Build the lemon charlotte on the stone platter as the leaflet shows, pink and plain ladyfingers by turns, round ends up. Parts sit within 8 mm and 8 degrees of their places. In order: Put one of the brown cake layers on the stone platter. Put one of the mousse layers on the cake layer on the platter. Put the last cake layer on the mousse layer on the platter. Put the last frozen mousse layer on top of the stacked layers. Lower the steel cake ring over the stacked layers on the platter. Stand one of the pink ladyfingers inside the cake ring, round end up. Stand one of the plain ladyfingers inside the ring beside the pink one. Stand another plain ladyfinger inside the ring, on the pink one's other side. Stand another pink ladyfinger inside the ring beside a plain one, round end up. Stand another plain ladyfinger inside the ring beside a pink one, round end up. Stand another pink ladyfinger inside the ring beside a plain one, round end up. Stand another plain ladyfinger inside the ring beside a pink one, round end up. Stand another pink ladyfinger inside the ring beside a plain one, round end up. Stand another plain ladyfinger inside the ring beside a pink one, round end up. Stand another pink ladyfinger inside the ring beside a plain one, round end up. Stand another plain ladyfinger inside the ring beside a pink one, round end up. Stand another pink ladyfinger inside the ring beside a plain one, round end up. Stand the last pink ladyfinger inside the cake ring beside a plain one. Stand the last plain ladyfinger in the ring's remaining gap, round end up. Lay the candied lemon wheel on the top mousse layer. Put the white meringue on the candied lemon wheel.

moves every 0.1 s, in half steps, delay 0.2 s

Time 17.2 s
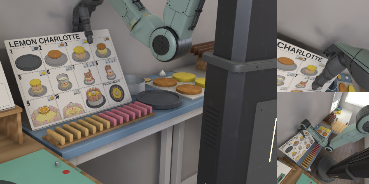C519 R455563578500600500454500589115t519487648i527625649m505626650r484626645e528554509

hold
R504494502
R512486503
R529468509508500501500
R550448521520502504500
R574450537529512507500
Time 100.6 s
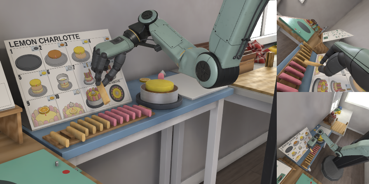C519 R477592538462593498428469438000t519541648i522567650m508554577r486551568e559568491

R592470578530494525500
R591472576532494523500
R591474576532494521500
R594476578534496519500
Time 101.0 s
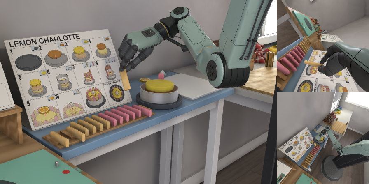C519 R496584555443581515437469428000t519541648i522567650m508554577r486551568e567569492

R594480578536496519500
R592486578536498515500
R592494578537500513500
R589500576537500509500
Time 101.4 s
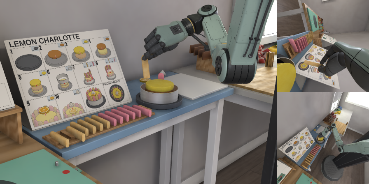C519 R516578572431565532444480420000t519541648i522567650m508554577r486551568e574568498

R583508571535502507500
R561514555528504503500
R537518533518504500500
R517514514
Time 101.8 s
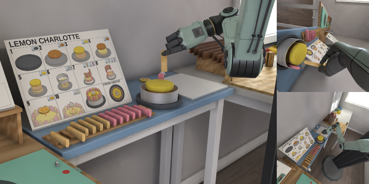C519 R534578588427549547445498417000t519541648i522567650m508554577r486551568e581565504

hold
R500502502502502500500
hold
hold
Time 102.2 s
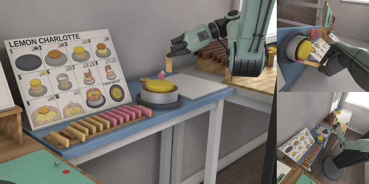C519 R537580591427547551444502417000t519541648i522567650m508554577r486551568e583565505

R500516496498516500500
R497532492496530500500
R499536490498524500500
R499530494
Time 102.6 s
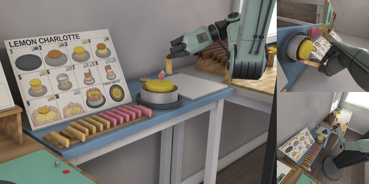C519 R538583591432547556437502422000t519541648i522567650m508554577r486551568e582566503

R500528498
R498524498
R498522496
R498520498
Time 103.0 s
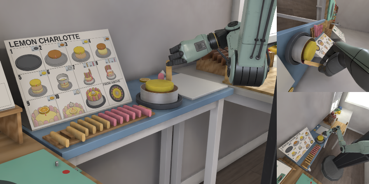C519 R537590590436547561432501427000t519541648i522567650m508554577r486551568e581569495

R500522502496498502500
R503522508492498505500
R505528514491496507500
R503534514491494507500
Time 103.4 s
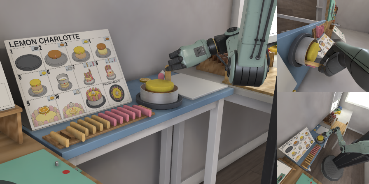C519 R537595590435547559432499426000t519541648i522567650m508554577r486551568e581569495

R503532508492496505500t502510497i501490497m500501499r500501500
R502524502494500503500
R502516500
R500510500
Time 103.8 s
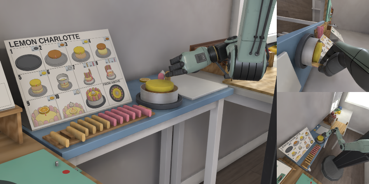C519 R538602592431547554435491425000t520541648i522567651m508554576r486551568e583566501

R500506500
hold
hold
hold
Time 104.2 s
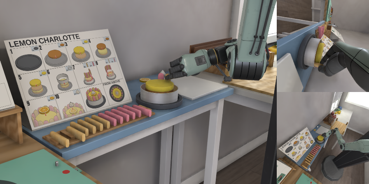C519 R538604592431548554434490425000t520541648i522567651m508555576r486551568e583566502

R500500500t501505499i501495498
Rt500501500i500499500
Rt500499500i500501500
hold
Rt500499500i500501500
Ri500501500
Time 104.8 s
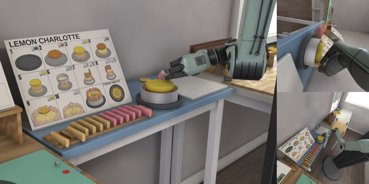C519 R538604592431548554434491425002t520540649i521568651m508555576r486551568e583566502

Rt500495500i499504500
hold
Rt500497500i499504500m500500502r500499502
Rt500501500i499503499m500498505r500499506
R500498500i500502499m500498509r500497508
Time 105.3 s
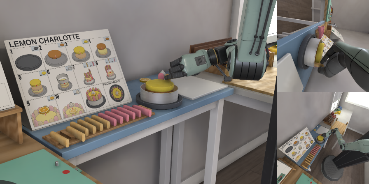C519 R538604592431548554434491425008t519536649i521572651m508555576r486551568e583566502

R502496502t500502500m500499505r500498508
R502488504m500500503r500499506
R502480502t500501500m500500503
R500470500
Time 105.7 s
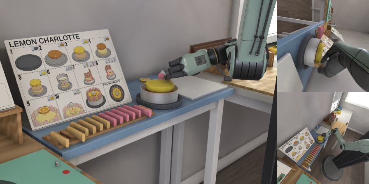C519 R538603592431548554434491425008t519537649i521575650m508552584r486548576e583566502

R500460498m500500503
R487458487496498498500m500500503
R461464468486496495500
R434476444477494490500m500500502
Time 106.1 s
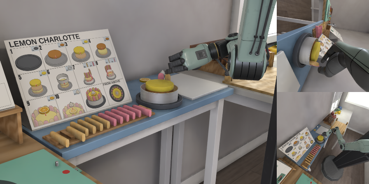C519 R538597593431548554434491425007t519538649i521575650m508552587r486549579e583566502

R417488427473494486500
R410498420470496485500
R408504418468496483500
R408506418468496483500
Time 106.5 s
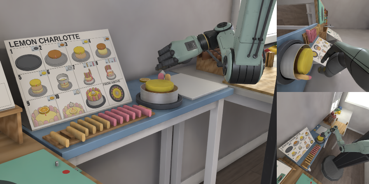C519 R525592581434561544436484425007t519538649i521575650m508552589r486549579e578568497

R408508418468498481500
R408512418468498479500
R408514418468498477500
R408514418470500477500
